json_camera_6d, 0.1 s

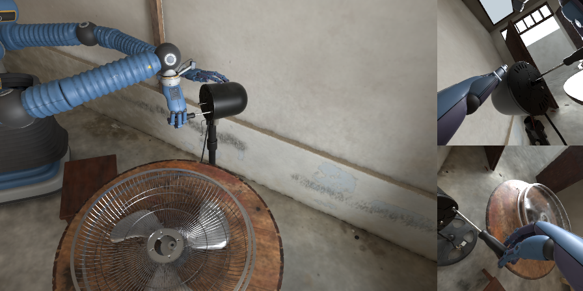R -161 -105 1126, -24 45 86, 39 86 -34, 20, tips 13 28 144, 24 63 144, 6 64 144, -11 46 136. L -61 -207 1303, 47 87 15, -76 31 58, 22, tips 62 -120 84, 31 -155 117, -15 -159 124, -22 -148 122. Camera 1616, 5 -68 -73
{"right": {"position": [-0.161, -0.105, 1.126], "rotation": [0.892, -0.251, 0.377, 0.386, 0.856, -0.345], "gripper": 0.020, "thumb": [0.013, 0.028, 0.144], "index": [0.024, 0.063, 0.144], "middle": [0.006, 0.064, 0.144], "ring": [-0.011, 0.046, 0.136]}, "left": {"position": [-0.061, -0.207, 1.303], "rotation": [-0.455, 0.382, -0.804, -0.758, 0.308, 0.575], "gripper": 0.022, "thumb": [0.062, -0.120, 0.084], "index": [0.031, -0.155, 0.117], "middle": [-0.015, -0.159, 0.124], "ring": [-0.022, -0.148, 0.122]}}

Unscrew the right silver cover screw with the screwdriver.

{"right": {"position": [-0.158, -0.104, 1.128], "rotation": [0.890, -0.260, 0.374, 0.403, 0.833, -0.379], "gripper": 0.005, "thumb": [0.016, 0.054, 0.141], "index": [0.021, 0.042, 0.135], "middle": [0.005, 0.051, 0.138], "ring": [-0.010, 0.044, 0.135]}, "left": {"position": [-0.070, -0.187, 1.313], "rotation": [-0.420, 0.342, -0.841, -0.823, 0.247, 0.512], "gripper": 0.007, "thumb": [0.062, -0.121, 0.084], "index": [0.030, -0.129, 0.135], "middle": [-0.020, -0.139, 0.136], "ring": [-0.016, -0.131, 0.133]}}
